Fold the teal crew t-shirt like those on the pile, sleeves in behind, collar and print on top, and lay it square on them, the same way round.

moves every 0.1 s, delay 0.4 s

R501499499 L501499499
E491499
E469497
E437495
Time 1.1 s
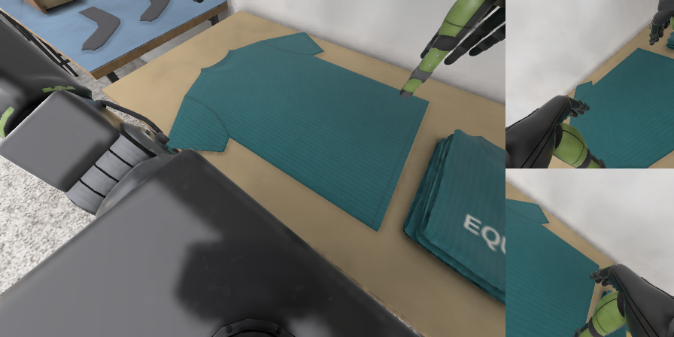C563 R561540308500600499565501576096t515488623i521606624m504606625r487607622l472604602e600510238 L489521331501600500435500424096t515512623i521394624m504394625r487393622l472396602e404504306 E541563

E404492
E378489
E363488
E361488
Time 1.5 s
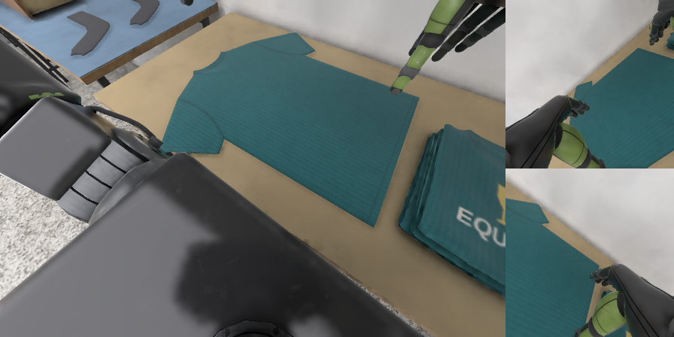C563 R555540312500600499559501580096t515488623i521606624m504606625r487607622l472604602e599510245 L482521330501600500441500420096t515512623i521394624m504394625r487393622l472396602e399504299 E537562

E372489
E396491
E429494
hold
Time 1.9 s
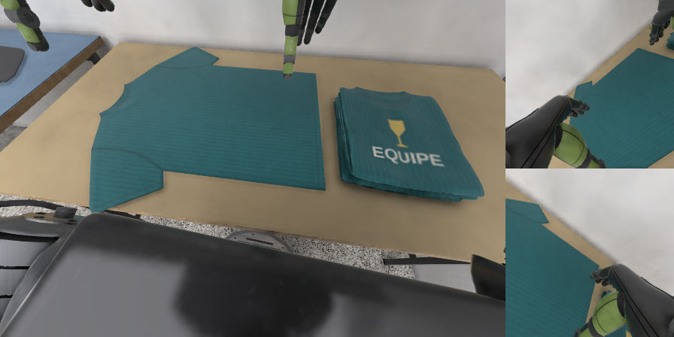C560 R506541329500600499511501599096t515488623i521606624m504606625r487607622l472604602e577511293 L433522308501600500489500401096t515512623i521394624m504394625r487393622l472396602e377505240 E507560

hold
hold
hold
L501499500
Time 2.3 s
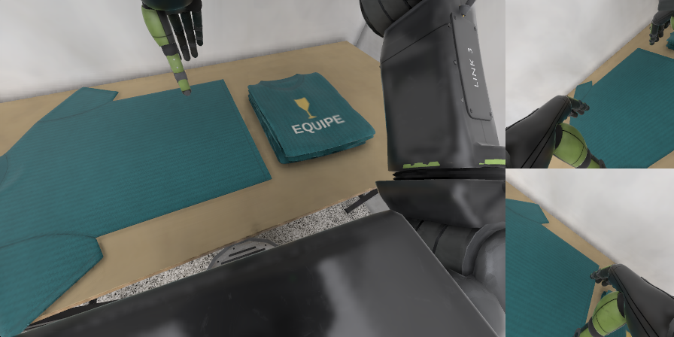C558 R463541323500600499468501595096t515488623i521606624m504606625r487607622l472604602e543512320 L406523273501600501531500405096t515512623i521394624m504394625r487393622l472396602e384506187 E482558

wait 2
R501498500 L501498500
R501494500e499494500 L501493500e500495500
R501487500e500487500 L501487500e500488500
R501481500e500482500 L501481500e500482500
R501477500e499479499 L501476500e501479500
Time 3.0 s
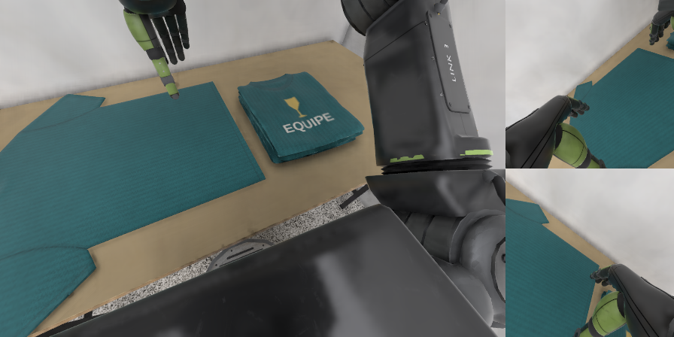C558 R460542321501600499465501594096t515488623i521606624m504606625r487607622l472604602e540512321 L404523270501600501535500406096t515512623i521394624m504394625r487393622l472396602e385506183 E480557

R501475500e499478499 L502475500e501478500
R501476500e499478499 L502476500e501478500
R501478500e500479500 L501478500e500479500
R501479500e500480500 L501479500e499480500
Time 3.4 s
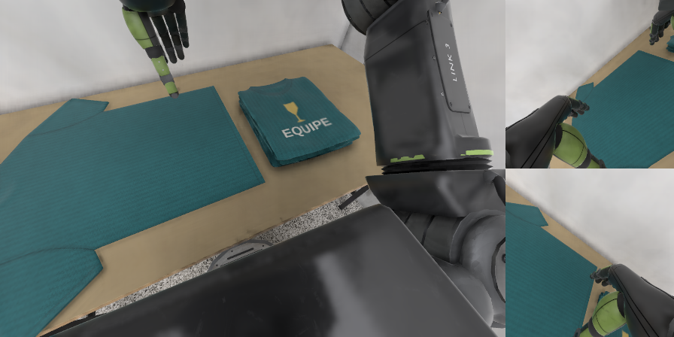C558 R460541321500600499465501594096t515488623i521606624m504606625r487607622l472604602e540513321 L404522270501600501535500406096t515512623i521394624m504394625r487393622l472396602e385507183 E480557

R501480500e500480500 L501480500e499480500
R501480500e500480500 L501479500e500480500
R502479500e500480500 L501478500e500480500
R502479500e500480500 L502479500e500480500
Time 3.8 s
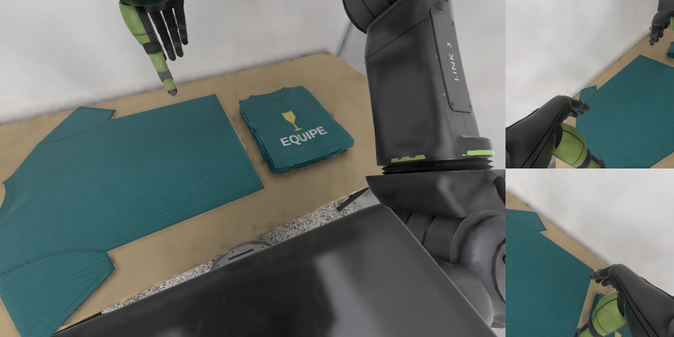C558 R459540321500600499465501594096t515488623i521606624m504606625r487607622l472604602e539512321 L404521270501600501535500406096t515512623i521394624m504394625r487393622l472396602e386506183 E480557

R501480500e500480500 L502480500e499480500
R501480500e500480500 L501480500e499480500
R501479500e500479500 L501479500e499480500
R501477500e500479500 L501477500e500479500
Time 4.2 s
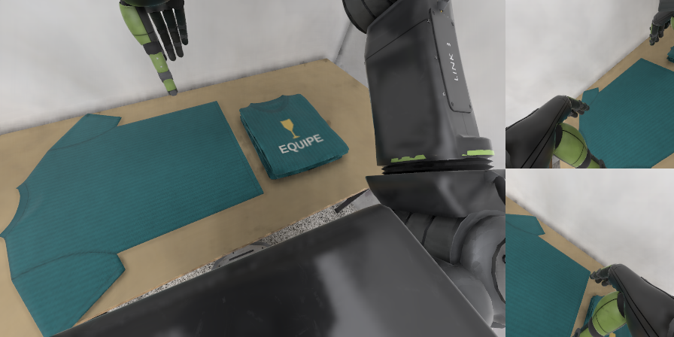C558 R460540321501600499465501594096t515488623i521606624m504606625r487607622l472604602e540512321 L404521270501600501535500406096t515512623i521394624m504394625r487393622l472396602e386506183 E480557

R502479500e500480500 L502479500e499480500
R502485500e500482501 L502484500e497484500
R501491500e500489501 L501491499e497490499
hold
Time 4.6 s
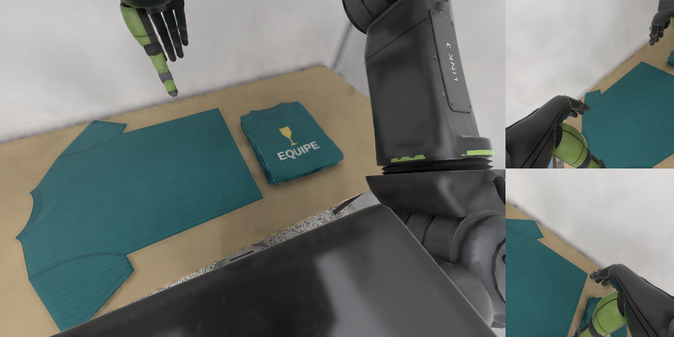C558 R459540321501600499465501594096t515488623i521606624m504606625r487607622l472604602e540512321 L404521270501600501535500406096t515512623i521394624m504394625r487393622l472396602e386507183 E480557

hold
hold
hold
L502498500
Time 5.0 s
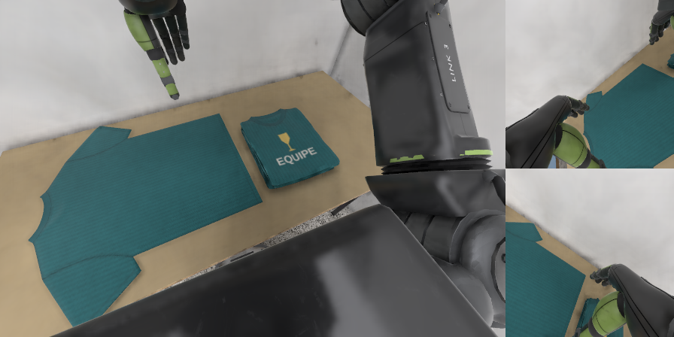C558 R459542321500600499465501594096t515488623i521606624m504606625r487607622l472604602e540512321 L404523270501600500535500406096t515512623i521394624m504394625r487393622l472396602e385507183 E480557

hold
L499499500
L495500499501498499500
L490501499502496498500
L485502499503496497500e495512494
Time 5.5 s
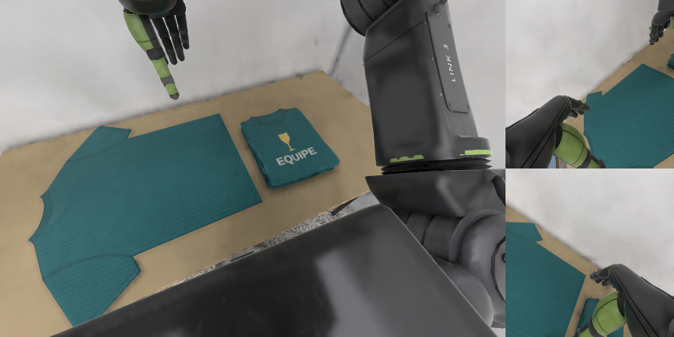C558 R459542321501600499465501594096t515488623i521606624m504606625r487607622l472604602e540512321 L404523270501600500535500406096t515512623i521394624m504394625r487393622l472396602e385506183 E480557

L480504499504495496500e494515493
R502499499 L476507499504494495500e492519493
L473510500504493495500e491522495
L471513501504492494500e490525496
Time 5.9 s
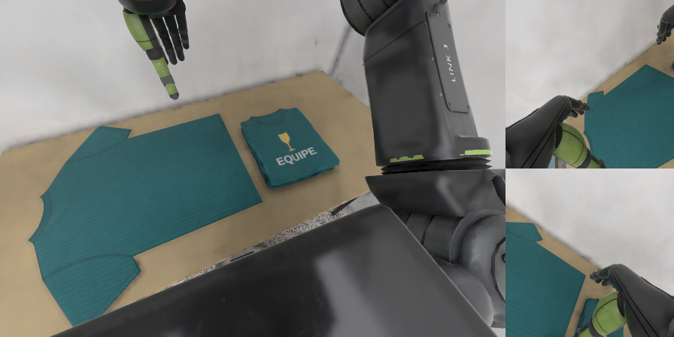C558 R459542321501600499465501594096t515488623i521606624m504606625r487607622l472604602e540512321 L401524270503600502538501408096t515512623i521394624m504394625r487393622l472396602e384508183 E480557

L471517502503493494500e489527498
L471522504503493493500e488530500
L472527508503494493500e488532504
L475530512502495493500e488532507
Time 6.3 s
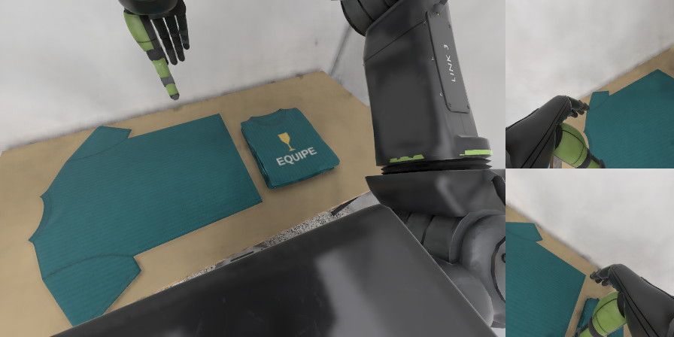C558 R460542321501600499465501594096t515488623i521606624m504606625r487607622l472604602e540512321 L389528270511599509547503412096t515512623i521394624m504394625r487393622l472396602e381517180 E480557

L480533516501496494500e487534512
L485535520500497495500e487533517
L491537525499498495500e489531521
L496537529499500496500e490530525
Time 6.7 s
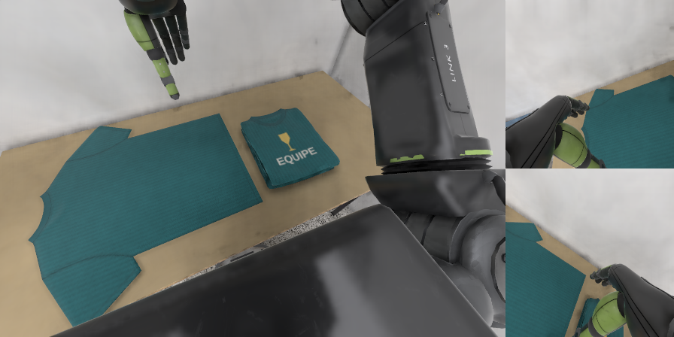C558 R460542321501600499465501594096t515488623i521606624m504606625r487607622l472604602e540512321 L377538273521597515555501417096t515512623i521394624m504394625r487393622l472396602e376530180 E480557

Re499498499 L502536532498502498500e491526528
L508534535498503500500e492519531
L515533539498504502500e493516536
L519530537497505503500e496514537
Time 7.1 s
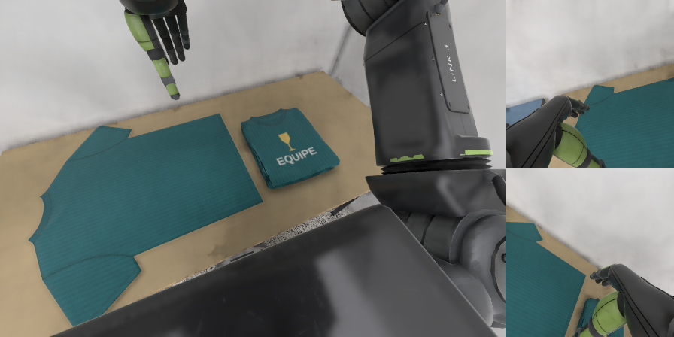C558 R460542321501600499465501594096t515488623i521606624m504606625r487607622l472604602e540512321 L371555283529594516558496419096t515512623i521394624m504394625r487393622l472396602e370544187 E480557

L520525535497506505500e497509535
L522522533498506506500e499503533
L523518531498507507500e501503535
L523513529498507508500e502497534
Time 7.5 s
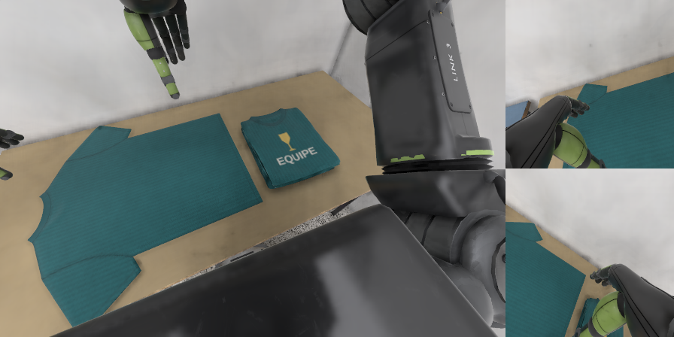C558 R460542321501600499465501594096t515488623i521606624m504606625r487607622l472604602e541512321 L374569299530595511554493416096t515512623i521394624m504394625r487393622l472396602e367553201 E480557

L521512526498506509500e503496531
L519509522499505509500e503494526
L517506518499505509500e504493524
L514504515500505508500e504494520
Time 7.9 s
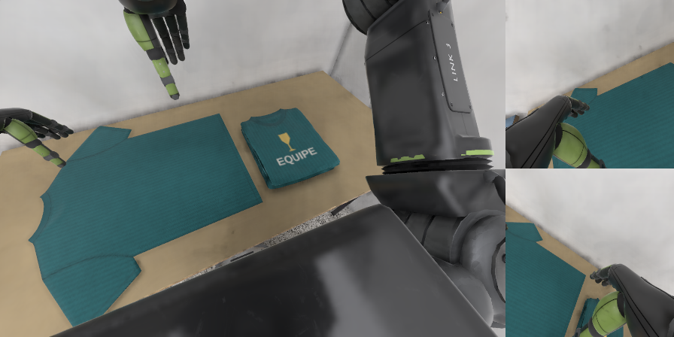C558 R460542321501600499465501594096t515488623i521606624m504606625r487607622l472604602e540512320 L383579313522598504545494411096t515512623i521394624m504394625r487393622l472396602e366557217 E480557

L512503513500504507500e504495517
L510502509500503506500e503494513
L507500506500502504500
L504500503500501503500
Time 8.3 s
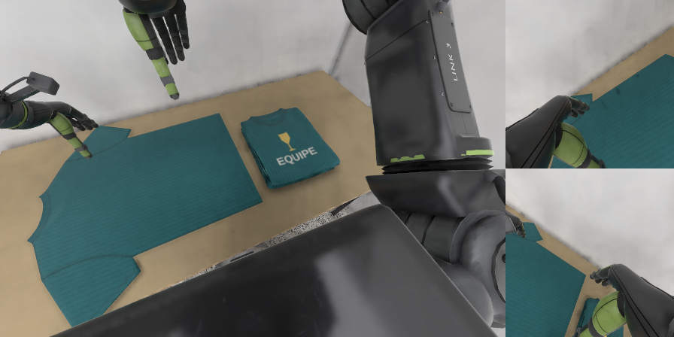C558 R460542321501600499465501594096t515488623i521606624m504606625r487607622l472604602e540512320 L390583323508600500539497408096t515512623i521394624m504394625r487393622l472396602e367554229 E480557

L502499501
L502499500
hold
hold
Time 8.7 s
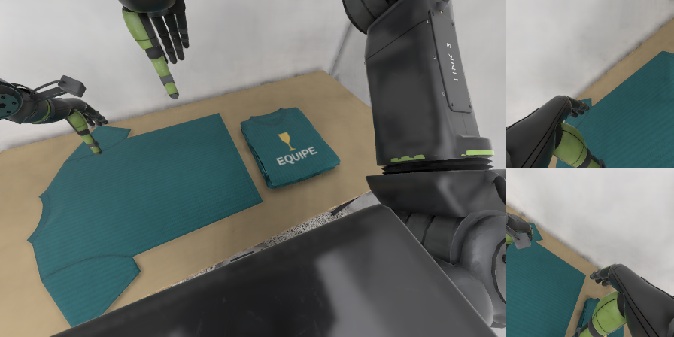C558 R460541321501600499465501594096t515488623i521606624m504606625r487607622l472604602e540511320 L393584327501600500535500406096t515512623i521394624m504394625r487393622l472396602e369551235 E480557

hold
hold
L502498499
L503497498
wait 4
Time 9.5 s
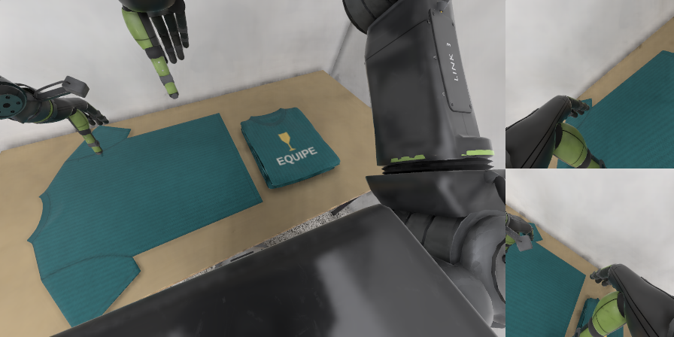C558 R460541321501600499465501594096t515488623i521606624m504606625r487607622l472604602e540511320 L393584327500600500535500406096t515512623i521394624m504394625r487393622l472396602e369551236 E480557

R501500498499500501500
R500501496497500502500
R499503494494500503500
R498505490491500504500e503503503
R497507487488500505500e504503503
R496507484485501507500e505506504
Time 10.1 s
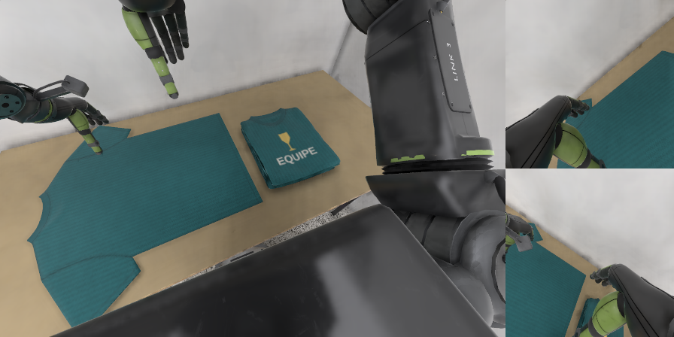C558 R460541321500600499465501594096t515488623i521606624m504606625r487607622l472604602e540511320 L393584327500600500535500406096t515512623i521394624m504394625r487393622l472396602e369551235 E480557

R495507480482502508500e506508504
R495505477479502509500e506508504
R494503473475503509500e507510505
R494499471472505510500e509512506
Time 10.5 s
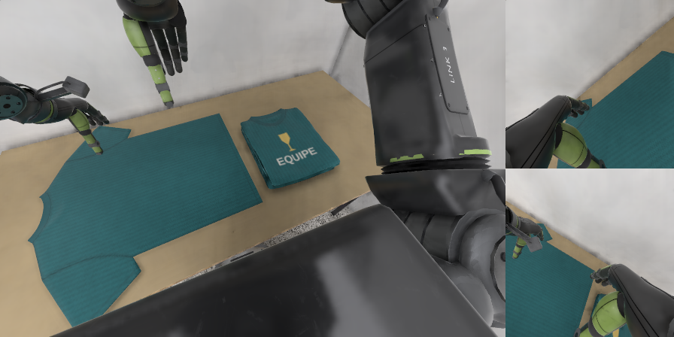C558 R458544316494599486465512593096t515488623i521606624m504606625r487607622l472604602e541513321 L393584327500600500535500406096t515512623i521394624m504394625r487393622l472396602e369551235 E480557

R494495470469506510500e510513506
R495489470466507510500e511514506
R495482471462510510500e512514505
R496475473459511509500e513516505
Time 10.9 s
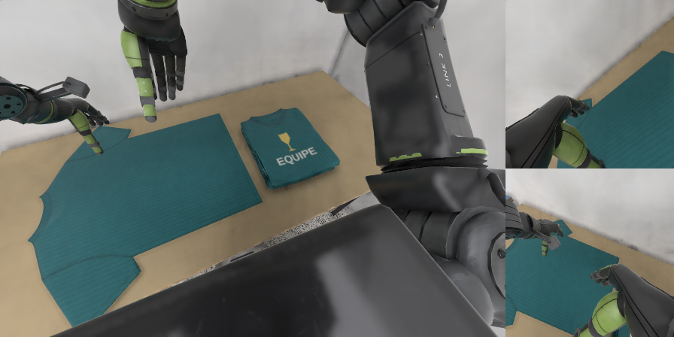C558 R454547305481588456466536587096t515488623i521606624m504606625r487607622l472604602e544517323 L393584327500600500535500406096t515512623i521394624m504394625r487393622l472396602e369551235 E480557

R497468478456512507500e513518505
R497461485453514505500e513519505
R498457495450514503500e514519504
R500454505447514502500e516519503
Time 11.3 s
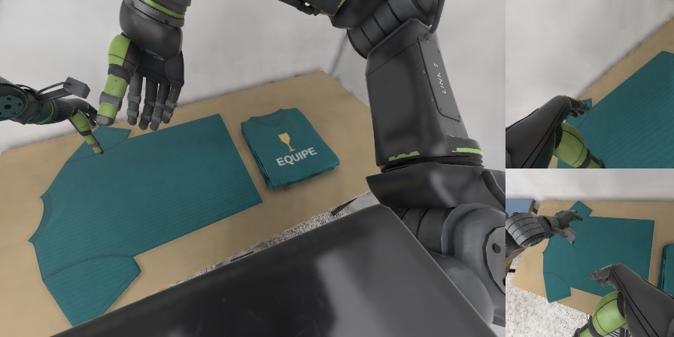C558 R450541291463552423467571563096t515488623i521606624m504606625r487607622l472604602e549523326 L393585327500600500535500406096t515512623i521394624m504394625r487393622l472396602e369551235 E480557

R501454518445515500500e517519502
R503456530443515498500e516521502
R504461543440515496500e517521501
R505469555438515494500e519518499
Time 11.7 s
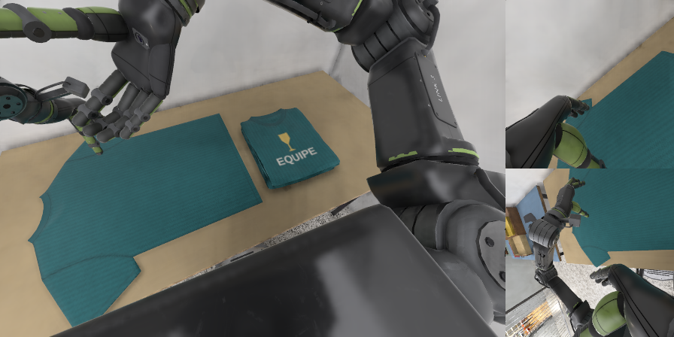C558 R448523284444490418469595509096t515488623i521606624m504606625r487607622l472604602e555530327 L393584327500600500535500406096t515512623i521394624m504394625r487393622l472396602e369551235 E480557

R506481567435515493500e518518498
R508496575433516492500
R510512577434516492500
R513526572438516493500
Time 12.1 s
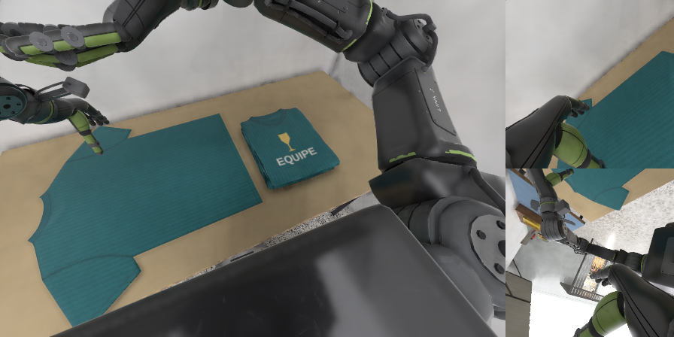C558 R447502299428440466467573441096t515488623i521606624m504606625r487607622l472604602e562538328 L393584327500600500535500406096t515512623i521394624m504394625r487393622l472396602e369551235 E480557

R516537567442517493500
R519544559446518493500
R523549550449520494500
R527551541453521495500e513504495
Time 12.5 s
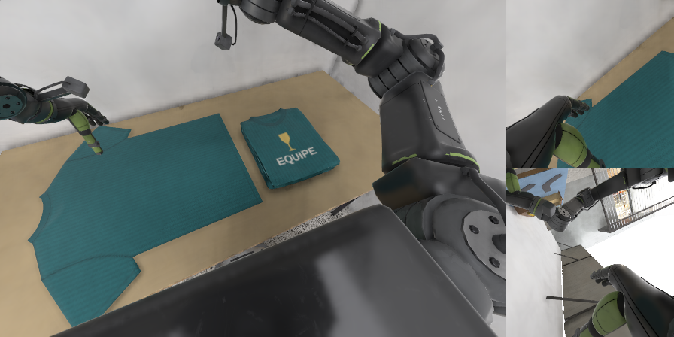C558 R449500333421456542453499412096t515488623i521606624m504606625r487607622l472604602e570544327 L393584327500600500535500406096t515512623i521394624m504394625r487393622l472396602e369551235 E480557

R530552533456521496500e512502495
R534552526459521497500e511504495
R535552518462522497500e510504496
R536548511465522497500e510501496
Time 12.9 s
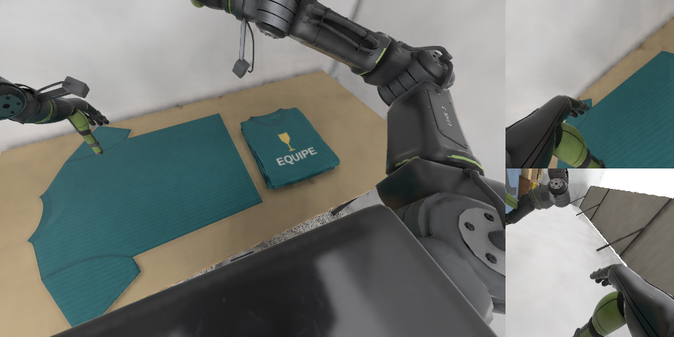C558 R457522361436517575430445453096t515488623i521606624m504606625r487607622l472604602e577547325 L393584327500600500535500406096t515512623i521394624m504394625r487393622l472396602e369551235 E480557

R536545505468522497500e509501496
R535542501471522497500e508501497
R534538497473521497500
R533533494476520497500
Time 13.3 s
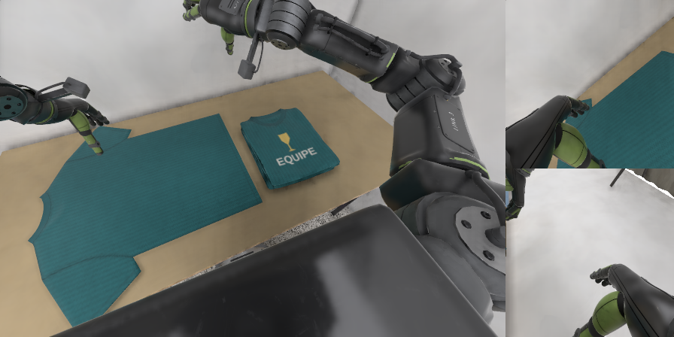C558 R472547373462566565422439516096t515488623i521606624m504606625r487607622l472604602e582549322 L393585327500600500535500406096t515512623i521394624m504394625r487393622l472396602e369551235 E480557

R530528492480518496500
R528524491483516496500
R525520490485515496500
R521516490487513496500
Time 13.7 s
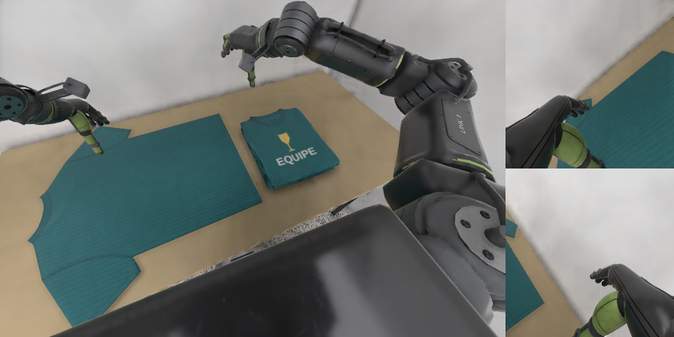C558 R488567373482591537434461564096t515488623i521606624m504606625r487607622l472604602e586550320 L393584327500600500535500406096t515512623i521394624m504394625r487393622l472396602e369551235 E480557

R518512491490511497500
R515509493492509498500
R511506494494506498500
R506504496496504498500
